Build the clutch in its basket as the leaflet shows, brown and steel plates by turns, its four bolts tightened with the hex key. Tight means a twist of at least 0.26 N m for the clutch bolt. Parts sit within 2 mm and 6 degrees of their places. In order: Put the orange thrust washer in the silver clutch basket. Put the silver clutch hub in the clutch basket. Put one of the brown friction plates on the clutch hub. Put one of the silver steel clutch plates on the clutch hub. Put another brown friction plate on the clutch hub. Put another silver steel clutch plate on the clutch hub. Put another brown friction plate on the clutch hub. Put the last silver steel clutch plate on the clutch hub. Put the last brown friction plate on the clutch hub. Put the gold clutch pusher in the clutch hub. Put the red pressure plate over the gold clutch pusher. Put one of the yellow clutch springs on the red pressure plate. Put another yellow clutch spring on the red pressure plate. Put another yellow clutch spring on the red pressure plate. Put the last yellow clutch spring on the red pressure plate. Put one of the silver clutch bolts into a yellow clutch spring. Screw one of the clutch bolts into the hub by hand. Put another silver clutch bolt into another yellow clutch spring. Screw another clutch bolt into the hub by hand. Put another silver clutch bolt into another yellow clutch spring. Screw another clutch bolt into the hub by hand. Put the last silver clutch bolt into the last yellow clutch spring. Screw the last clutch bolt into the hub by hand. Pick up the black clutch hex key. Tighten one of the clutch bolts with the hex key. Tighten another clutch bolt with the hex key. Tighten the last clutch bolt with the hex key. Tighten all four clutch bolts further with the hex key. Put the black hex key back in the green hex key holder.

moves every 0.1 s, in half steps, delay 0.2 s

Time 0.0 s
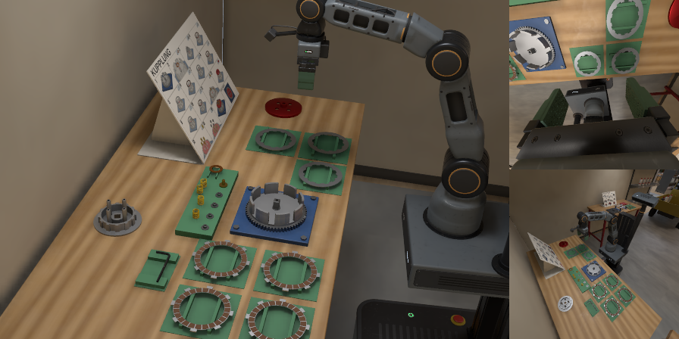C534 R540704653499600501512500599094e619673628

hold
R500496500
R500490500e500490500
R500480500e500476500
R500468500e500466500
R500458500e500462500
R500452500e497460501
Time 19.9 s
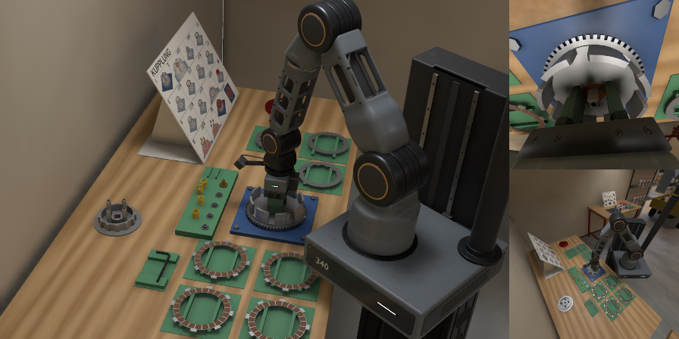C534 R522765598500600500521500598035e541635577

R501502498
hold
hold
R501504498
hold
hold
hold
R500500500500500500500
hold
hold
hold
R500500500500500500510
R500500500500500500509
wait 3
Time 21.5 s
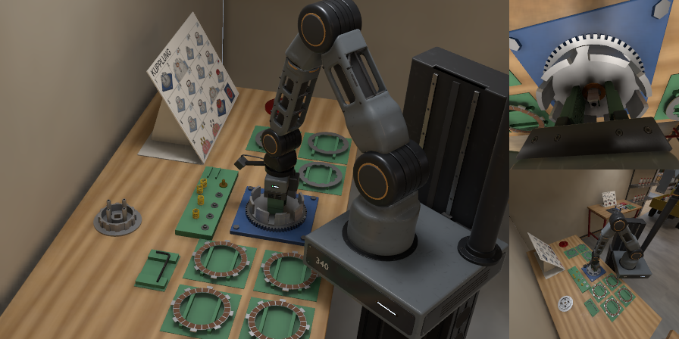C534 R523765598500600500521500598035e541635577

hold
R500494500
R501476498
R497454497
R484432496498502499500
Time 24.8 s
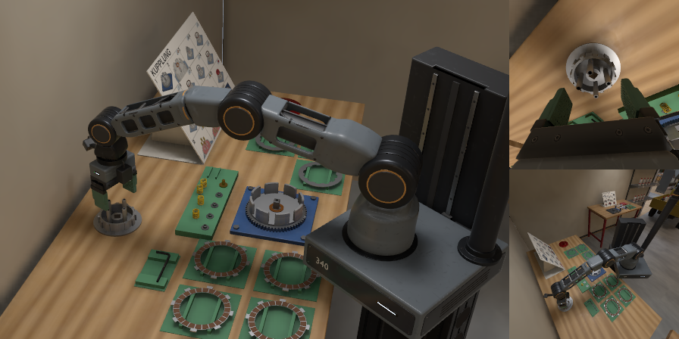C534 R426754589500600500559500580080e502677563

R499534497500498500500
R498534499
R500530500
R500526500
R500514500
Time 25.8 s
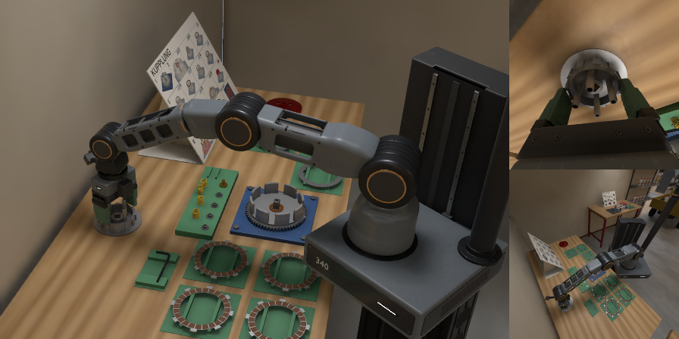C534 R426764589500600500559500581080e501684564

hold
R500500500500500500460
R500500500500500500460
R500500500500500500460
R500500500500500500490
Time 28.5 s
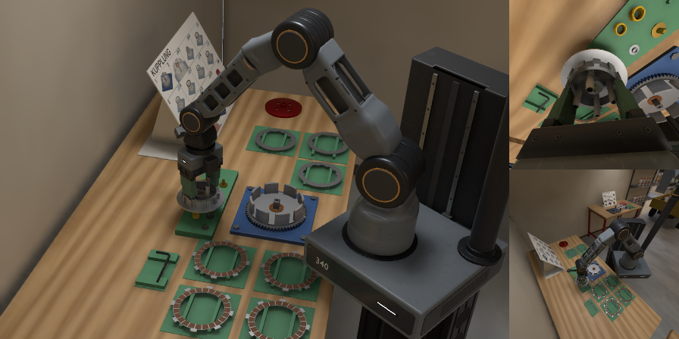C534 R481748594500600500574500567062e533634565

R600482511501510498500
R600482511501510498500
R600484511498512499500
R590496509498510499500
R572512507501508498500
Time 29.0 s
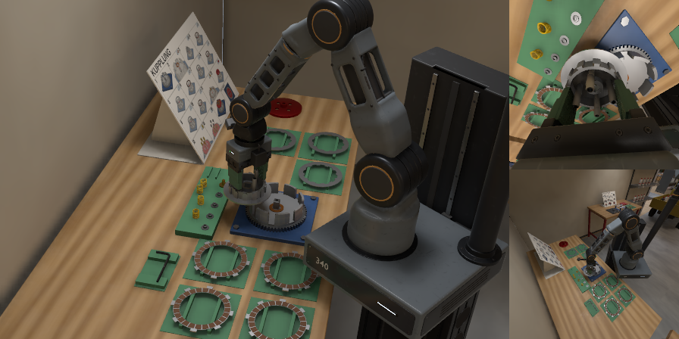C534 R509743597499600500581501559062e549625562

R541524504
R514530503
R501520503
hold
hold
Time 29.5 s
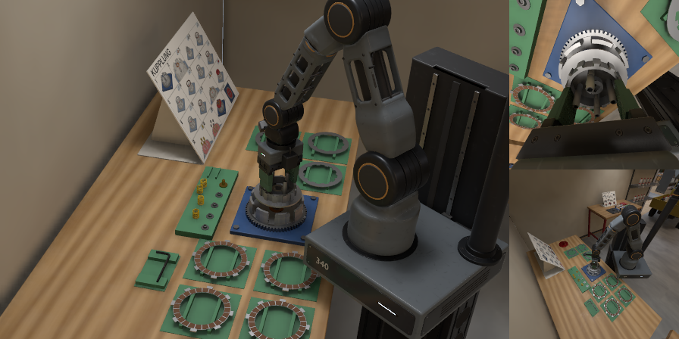C534 R522748598500600500583500555062e551626566

hold
hold
hold
hold
hold
hold
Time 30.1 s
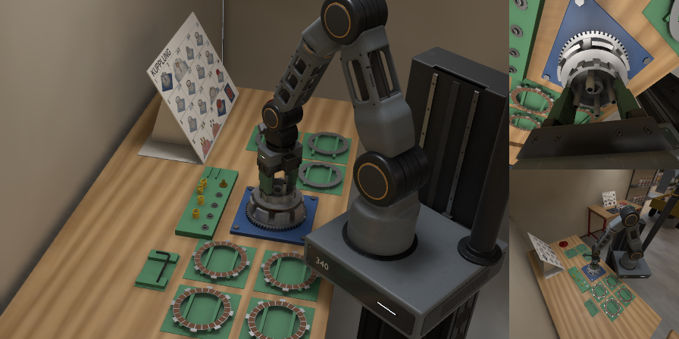C534 R522748598500600500583500555062e551626566

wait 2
R500502500
R501506498
R500508500
R498508499
R498508499
R500508500
R502508501
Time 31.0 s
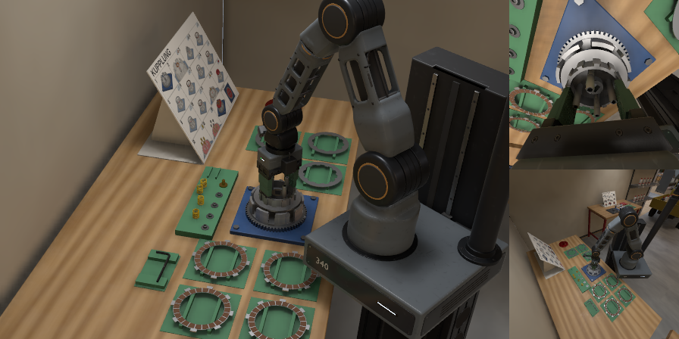C534 R522750598500600500583500555062e550626567

R500510500
R500510500
R500508500
R500508500
R501508498
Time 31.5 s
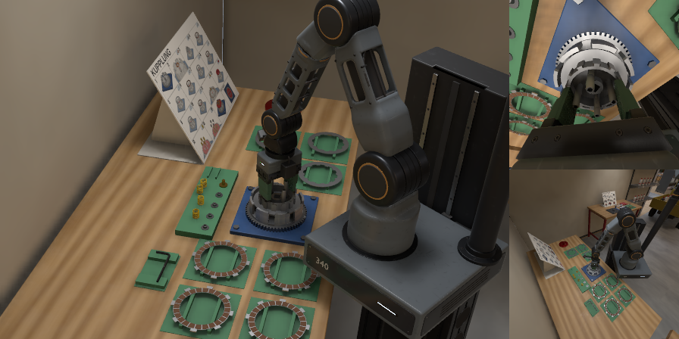C534 R522753598500600500583500555062e548628569

R500508500
R500508500
R500508500
R500508500
R500506500
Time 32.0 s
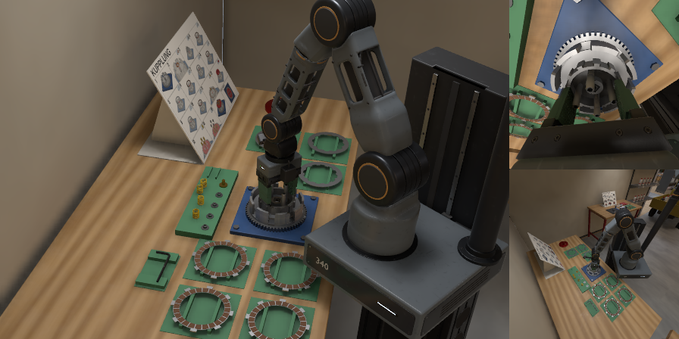C534 R522756598500600500583500555062e546629571

R500502500
hold
hold
R500502500500500500510
R500502500500500500508
hold
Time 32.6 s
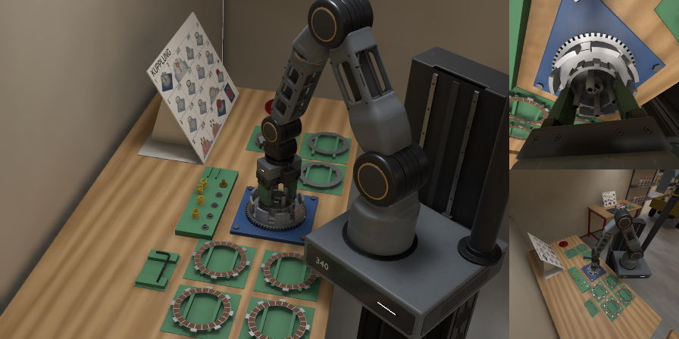C534 R522757598500600500583500555062e546630572

hold
hold
hold
R500490500
R500472500
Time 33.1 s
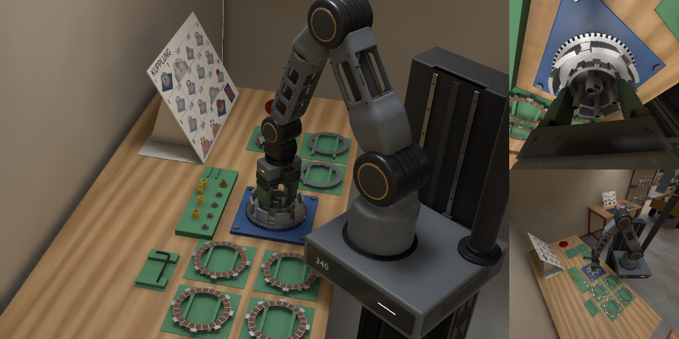C534 R522757598500600500583500555070e545630572

R495452490500498500500
R488440474500494500500
R477454451500488500490
R465486428500480500500
R457510412498476499500
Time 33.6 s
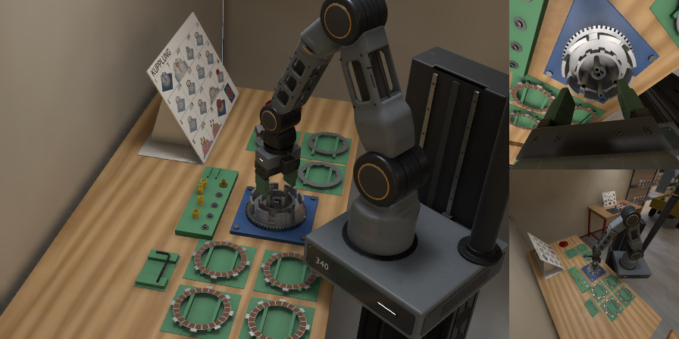C534 R520747594500600500581500558070e551625564

R454518409498476499500
R455518407500476500500
R454516409499476502500
R454516409497474501500
R454518409497474501500
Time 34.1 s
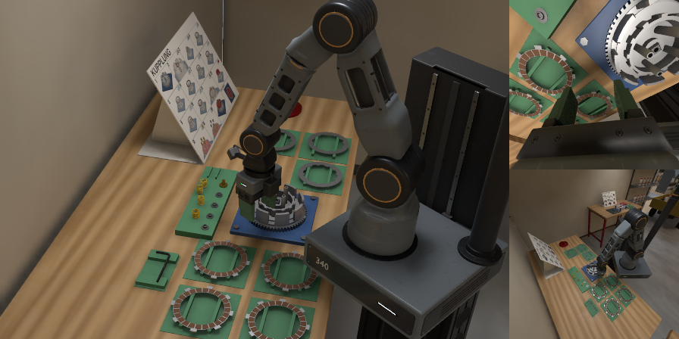C534 R509749570500600501567499574060e545624554

R454518409500476500500
R455516407500476500500
R455516407497476501500
R454518409497476501500
R454518409498474499500
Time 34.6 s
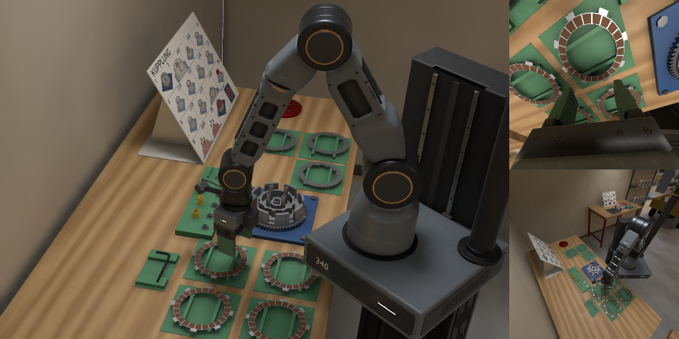C534 R495754543500600500546500589060e534628541

R454518409498474499500
R456520411499476502500
R459522419499478502500
R469528438498482499500
R483532466
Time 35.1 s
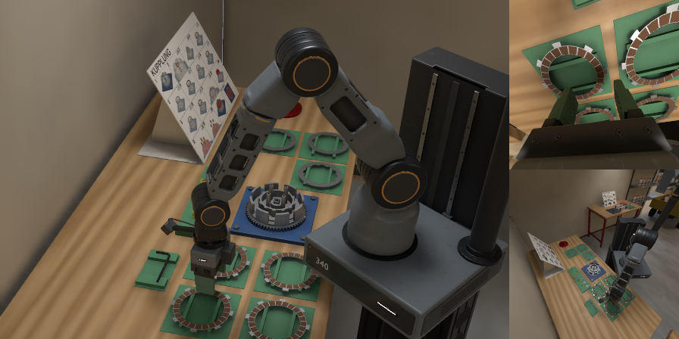C534 R483758519500600501524499597060e525635528

R493528489
hold
R500504500499500502500
R500500500
hold
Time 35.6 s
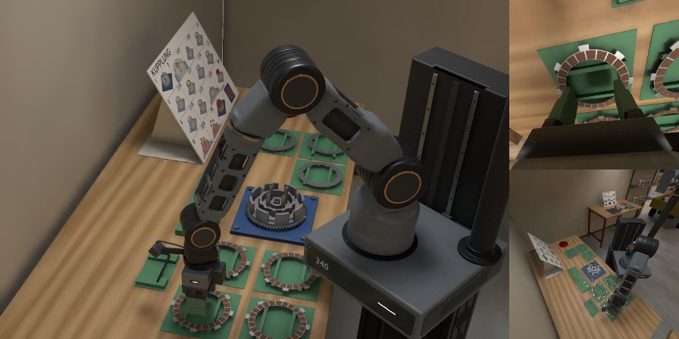C534 R481764514500600500521500598060e521640525

hold
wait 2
R501512498
R501524498
R501526498
R501520498500500500511
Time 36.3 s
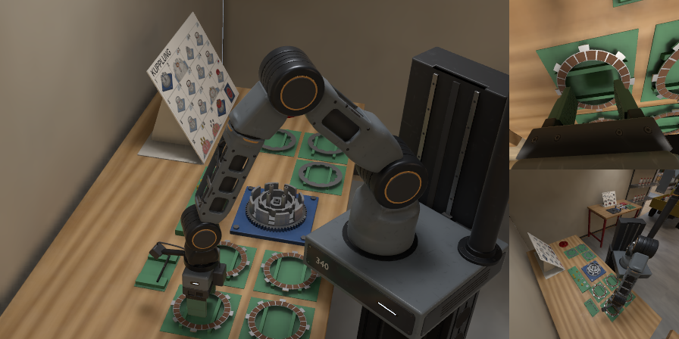C534 R481766514500600500521500598060e519641524

R500512500
hold
hold
hold
hold
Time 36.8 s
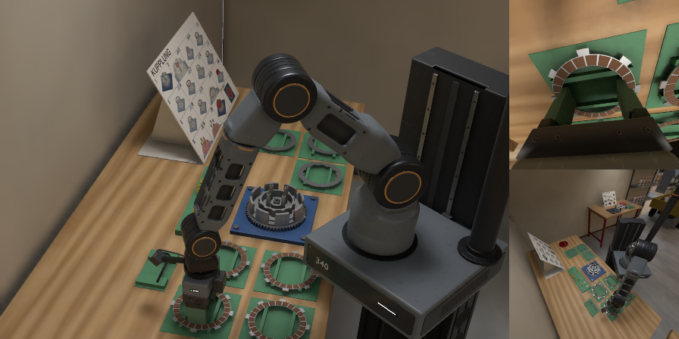C534 R481769514500600500521500598068e518643524

R500496500
R500480500
R502462505
R515452529
R529450555
R538462576
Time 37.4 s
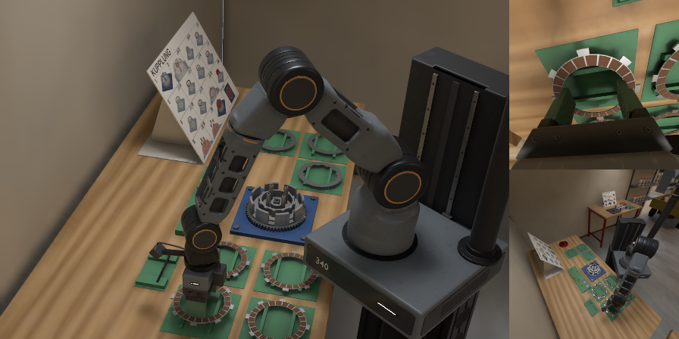C534 R482762517500600500521500598068e522638526

R543476586
R546484591
R547484594
R547484594
R545484593
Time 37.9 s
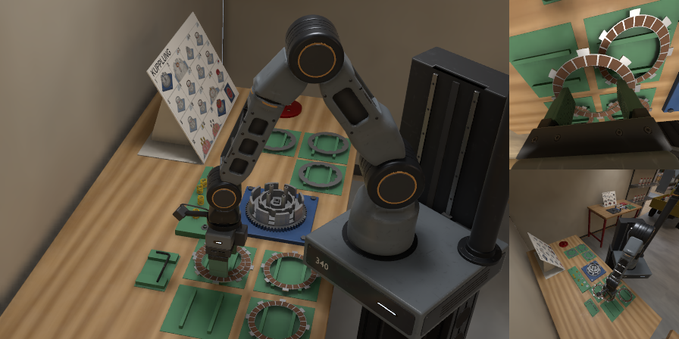C534 R494755540500600499521501598068e532629540

R545484593
R547484594
R547482594
R545482593
R545484593
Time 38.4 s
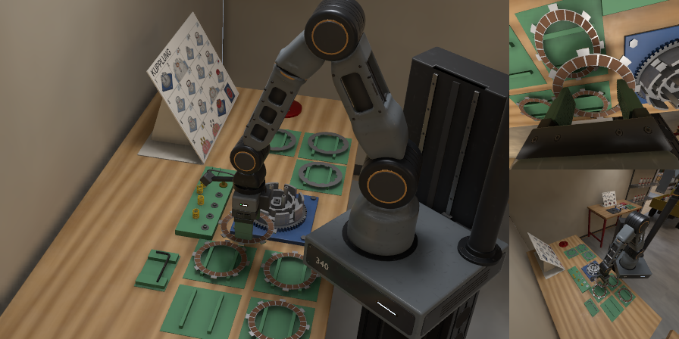C534 R507750566500600500521501598068e543625551

R545484593
R544484595
R543488592500500500500
R535508574
R524528551
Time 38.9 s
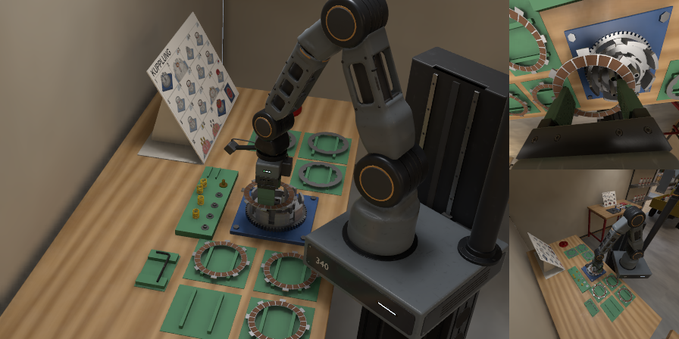C534 R519746591499600499521501598068e551624561

R511538528
R503536510
R502522501
R500508500
hold
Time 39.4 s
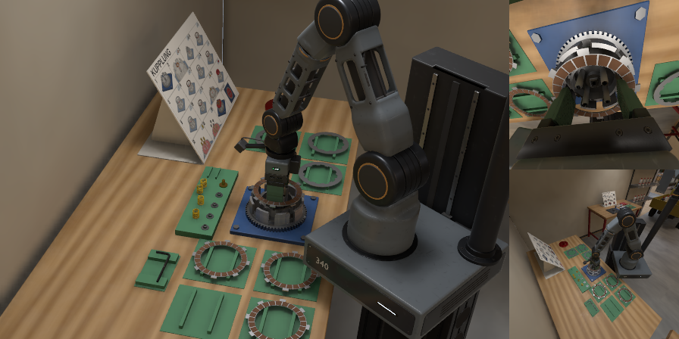C534 R522753598500600500521501598068e548628569

hold
hold
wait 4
R500510500
R500520500
R500520500
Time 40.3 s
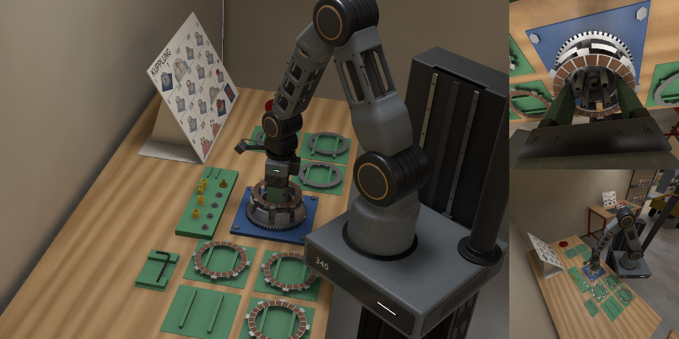C534 R522755598500600500521500598068e547629570

R500516500
hold
hold
R500500500
hold
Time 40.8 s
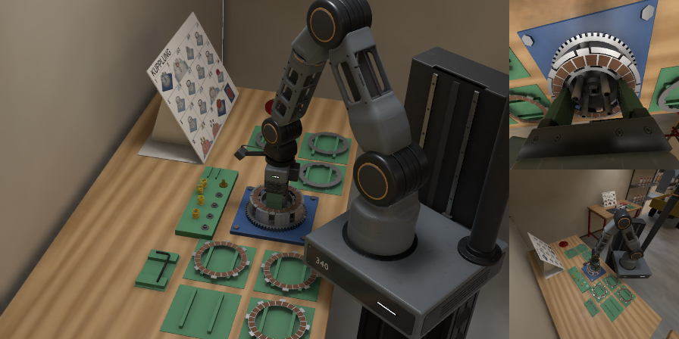C534 R522758598500600500521500598068e545631572

R500500500501500498490
R500500500501500498490
R500500500500500500490
hold
hold
hold
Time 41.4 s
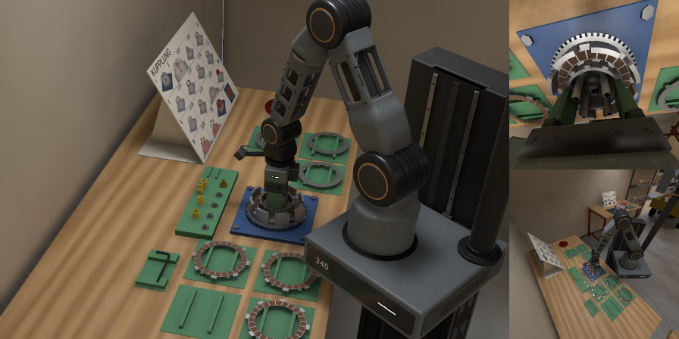C534 R522758598500600500520500598058e545631572

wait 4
R498482499
R498464499
R500446500
R500436500
R500444500
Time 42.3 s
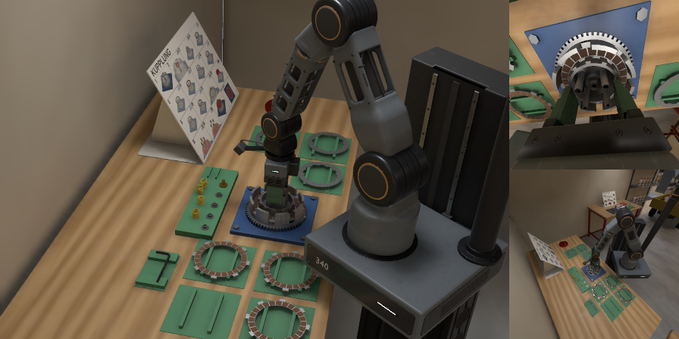C534 R522751598500600500521500598058e549627567

R501462498
R500482500
hold
hold
B499500501
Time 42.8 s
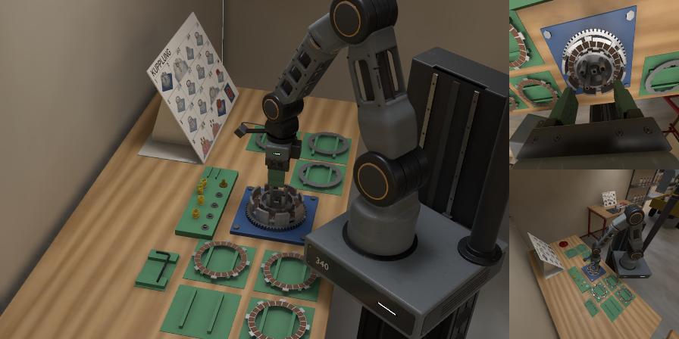C534 R522742598500600500521500598058e555623561

B495500507
B486500520
B475499536
B465498549
R500500500 B458498558
B452497564
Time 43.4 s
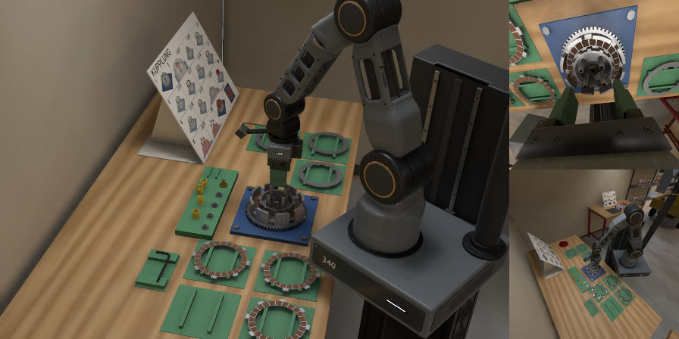C534 R524742599500600500513500599058e561623566

B448497571
B447496572
B448496571
B451497566
B456497558
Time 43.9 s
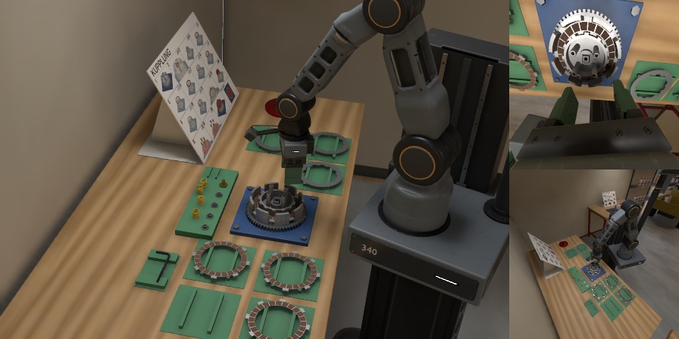C534 R530742602500600500490500599058e572623576

B463498549
B472499537
B481499523
R500500500
B496500495
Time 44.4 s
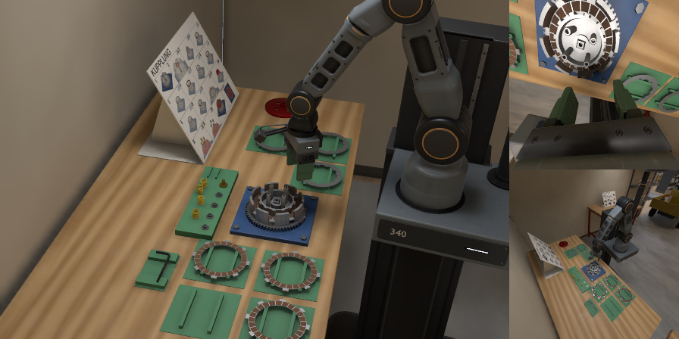C534 R535742606500600500468500595058e582623591

B494500479
B489500464
B484500449
B480501438
R501500503 B479501431
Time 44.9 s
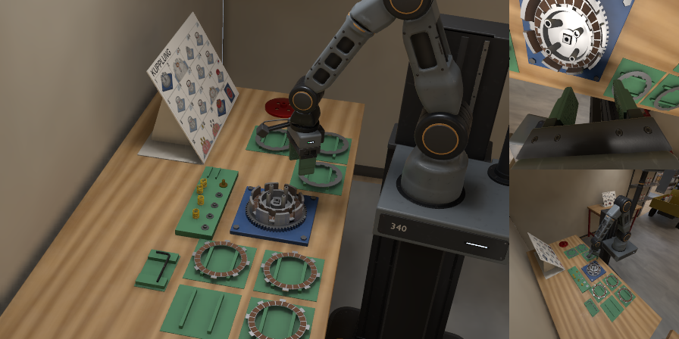C534 R538742616500600500475500597058e583623599

B478501428
B478501430
B479501434
B482501443
B486501455
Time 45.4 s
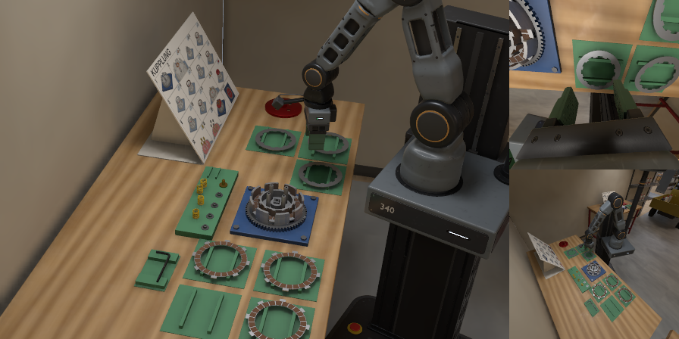C534 R550742645500600500500500600058e589623618

B491500471
B496500488
R497500497
hold
hold
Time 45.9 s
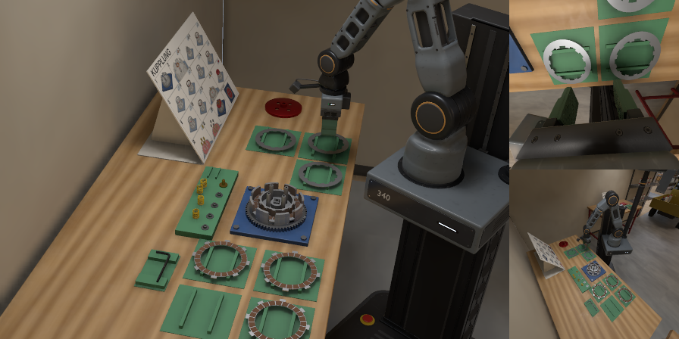C534 R558742658500600500512500599058e593623624

hold
hold
R502488507
R504482518500502500495
R506506541500504500500
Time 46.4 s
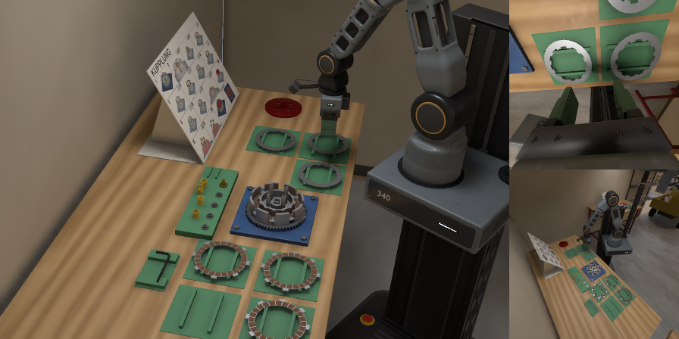C534 R557742657500600500511500599058e593623623

R510540561500506500500
R512562572500508500500
R514566573500508500500
R513564564500508500500
R510562555502506501500
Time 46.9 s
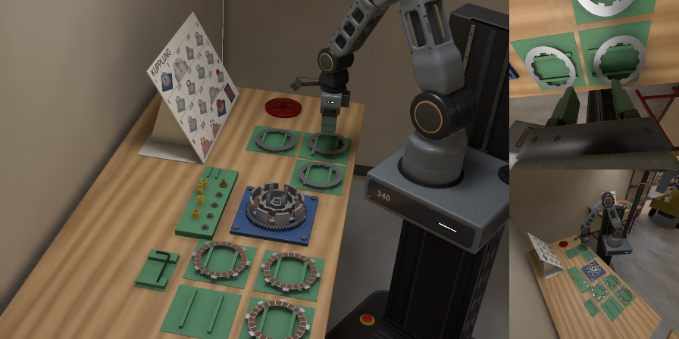C534 R559748670500600500516500599053e590628633

R507552534502504501500
R503538514
R501520504
R500506500
hold
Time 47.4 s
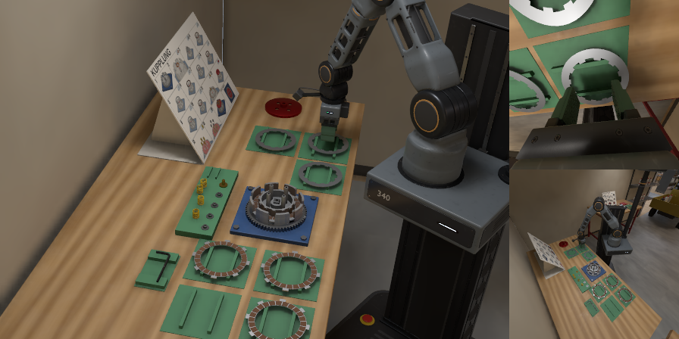C534 R562763682500600500521500598053e584639649

hold
hold
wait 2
R500512500500498500500
R502524501
R502526501
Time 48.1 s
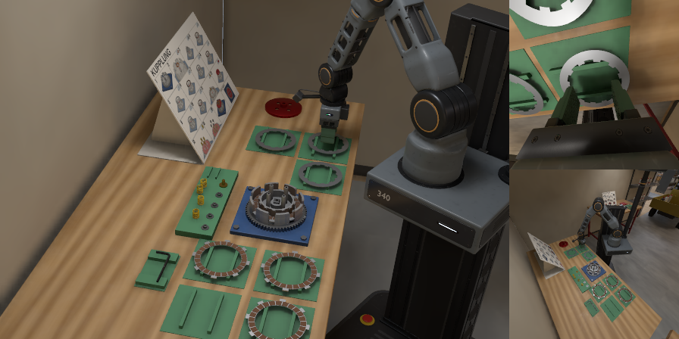C534 R562764682500600500520500598053e584640649

R501522498500500500510
R500512500
R500504500
hold
hold
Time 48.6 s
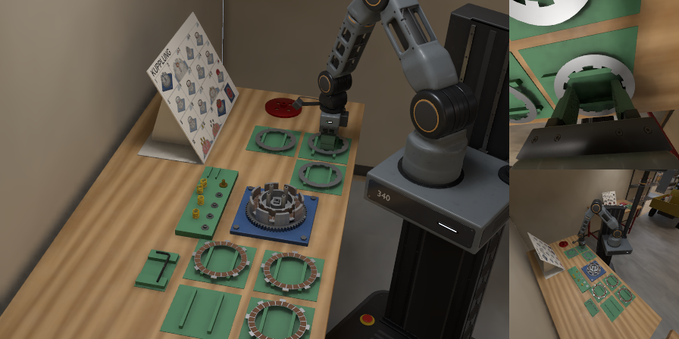C534 R562769682500600500520500598056e582643652

hold
R500496500
R498482495
R494466487
R482458462
R468462435
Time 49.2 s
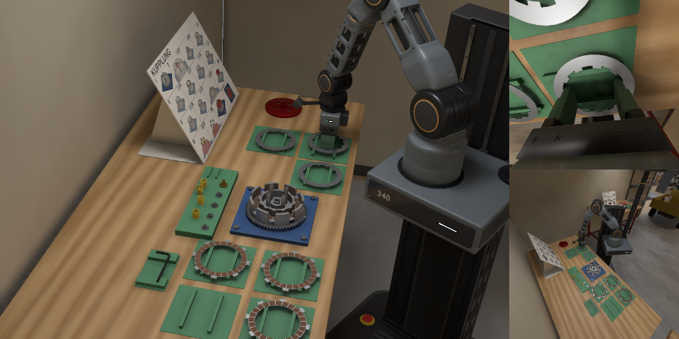C534 R562768682500600500520500598061e583642650

R460470417
R458476410
R457478408
R457478408
R457478408
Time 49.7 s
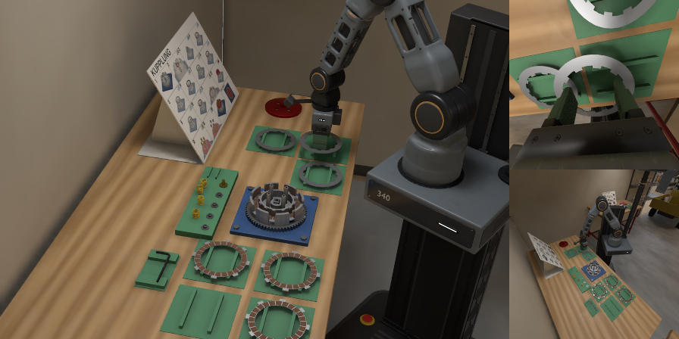C534 R552758661500600500520500598061e580632633

R457478408
R455478407
R455478407
R455478407
R455478407
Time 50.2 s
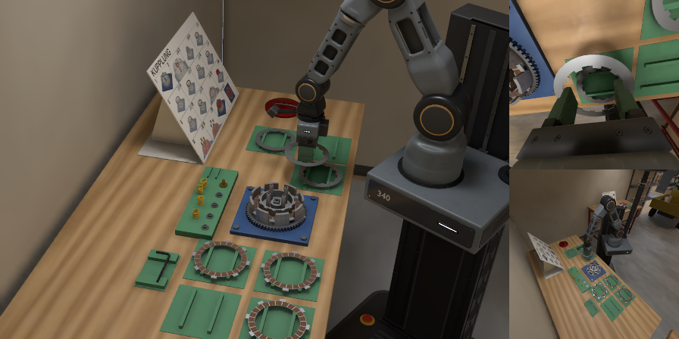C534 R541752639500600500520500598061e579628621

R455478407
R455478407500500500500
R455478407
R457484414
R468512437
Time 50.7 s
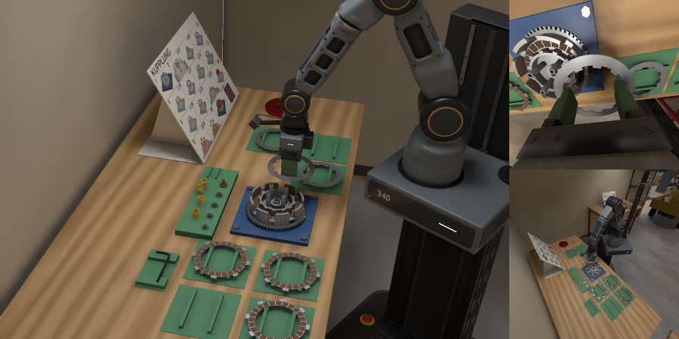C534 R528745610500600501520499598061e577627605

R480540461
R489548483
R498540495
R500522500
hold
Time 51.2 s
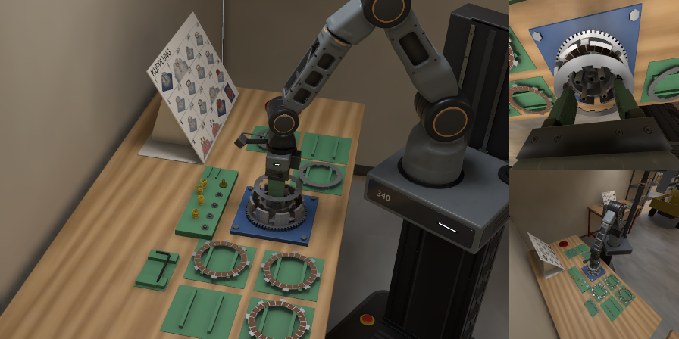C534 R522752598500600500520500598061e569632601

hold
hold
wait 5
R499510497
R499520496
R499520496500502500500
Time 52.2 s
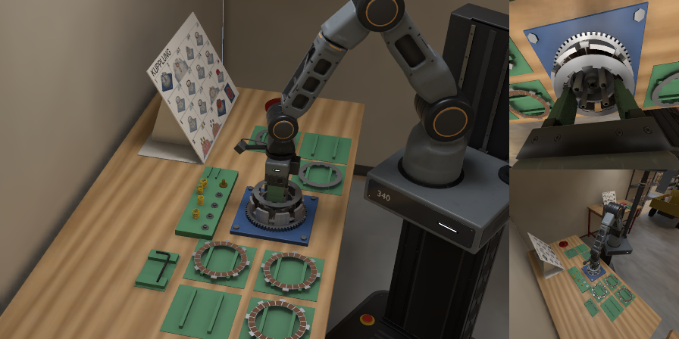C534 R522754598500600500520500598061e568632601

R501516498
hold
R500502500
hold
R500500500
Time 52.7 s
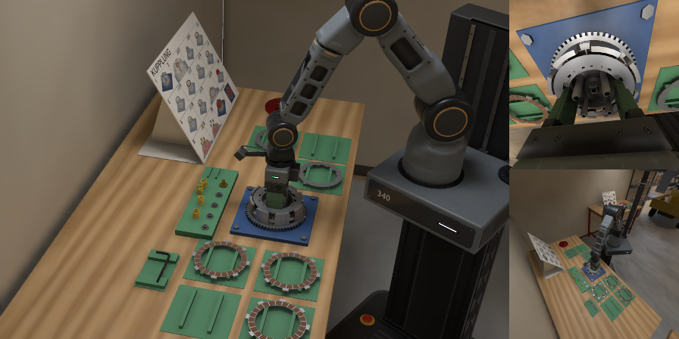C534 R522758597500600500520500598061e565635600

R500500500500500500490
R500500500500500500490
R500500500500500500490
hold
R500500500500500500497
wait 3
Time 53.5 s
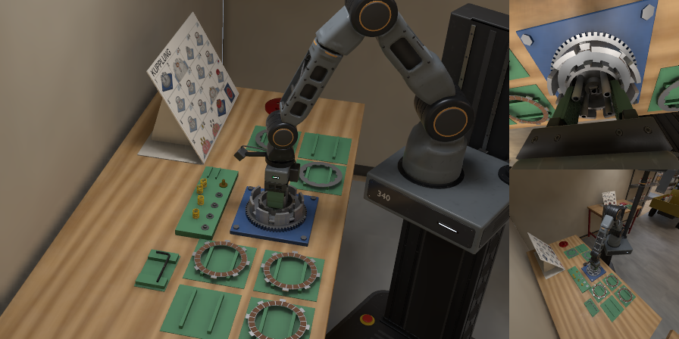C534 R522758597500600500520500598051e565635600

hold
hold
R498480499
R499458497
R501440485
R499438468501500498507
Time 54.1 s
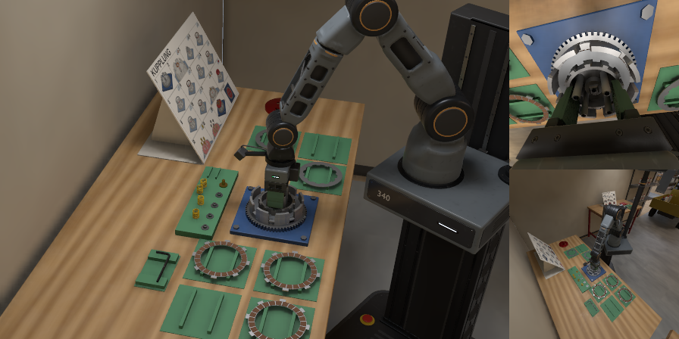C534 R522757597500600500520500598053e566634600

R497464437
R496498411
R496514399
R498516399
R498516399
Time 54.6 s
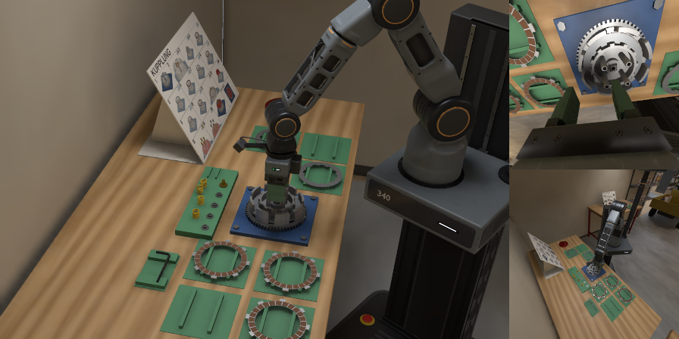C534 R522746584500600500520499598058e573630595

R496518399
R497518397
R499518397
R498518399
R496518399
